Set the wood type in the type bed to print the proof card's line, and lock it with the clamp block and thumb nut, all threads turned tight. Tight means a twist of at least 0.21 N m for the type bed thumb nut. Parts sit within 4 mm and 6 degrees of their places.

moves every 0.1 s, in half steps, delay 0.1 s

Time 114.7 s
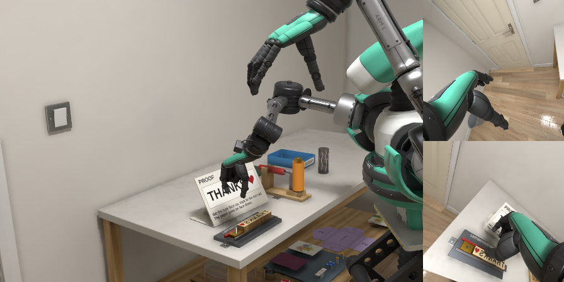C515 R512626595500600501425499566027t515518625i515575625m507544574r490541566l479539560e559572657 L533536478500600500600500497096t515512623i521394624m504394625r487393622l472396602e593556446

R505432618500502500500
R506448628500504500500
R507460632e590502575
R507472635502504499500
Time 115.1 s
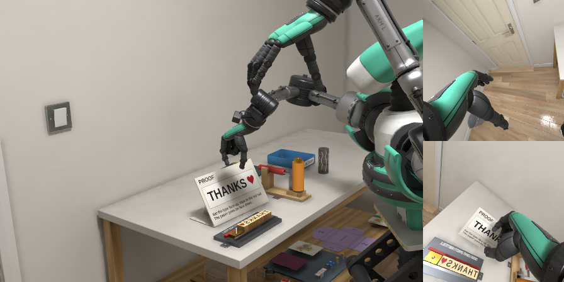C515 R512613619500600500426500567027t515518625i515575625m507544574r490541566l479539560e573570673 L533536478500600500600500497096t515512623i521394624m504394625r487393622l472396602e593556446

R507482635
R507492638
R507500638500504500500
R507504638
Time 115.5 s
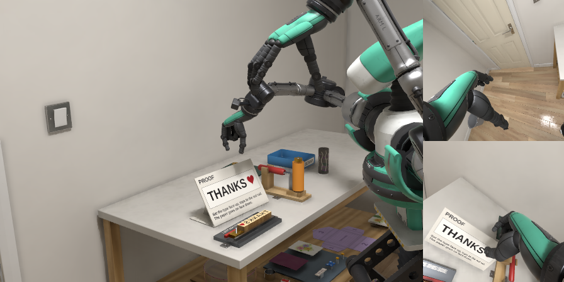C515 R513610646500600501426500568027t515518625i515575625m507544574r490541566l479539560e591574686 L533536478500600500600500497096t515512623i521394624m504394625r487393622l472396602e593556446

R507510635500504500500
R507514635
R507518635500504500500
R507522635
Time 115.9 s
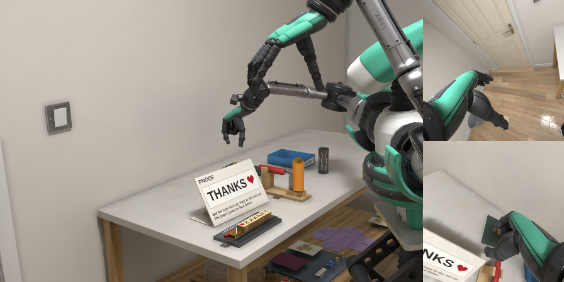C515 R514612673500600500428500569027t515518625i515575625m507544574r490541566l479539560e607580692 L533536478500600500600500497096t515512623i521394624m504394625r487393622l472396602e593556446

R507526635
R506530634501502502500
R506534634501504502500
R506538631
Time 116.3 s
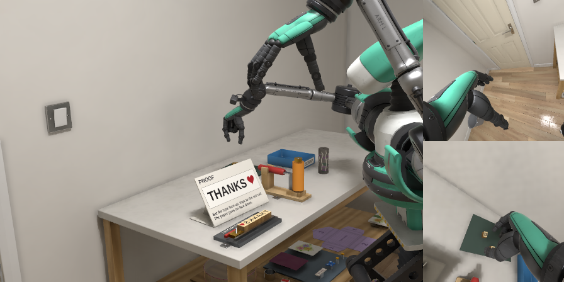C515 R515617701500600500429500571027t515518625i515575625m507544574r490541566l479539560e616583693 L533536478500600500600500497096t515512623i521394624m504394625r487393622l472396602e593556446

R506542631500504500500
R506546628
R505552626
R504556622501504502500
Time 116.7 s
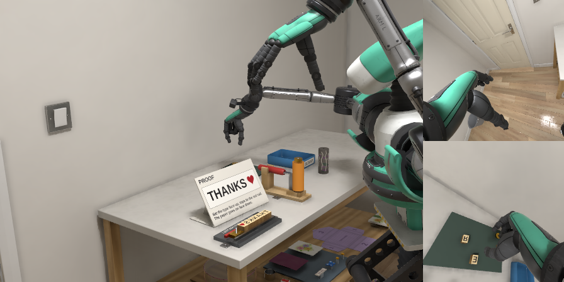C515 R517626727501600500431501572027t515518625i515575625m507544574r490541566l479539560e617584693 L533536478500600500600500497096t515512623i521394624m504394625r487393622l472396602e593556446

R502564618
R502566605
R502568587500502503500e448500495
R500562561
